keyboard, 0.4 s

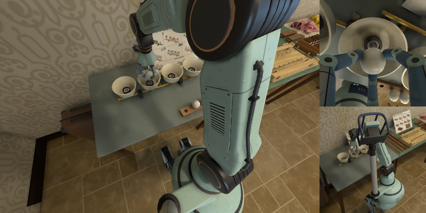R -64 456 453, 0 100 -2, 97 0 26, 37, tips 0 -26 146, 24 14 146, -23 13 146. Base. Head -22 62. Camera 625, 0 88 47, 100 0 0

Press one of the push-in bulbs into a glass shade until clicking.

> f1 x15
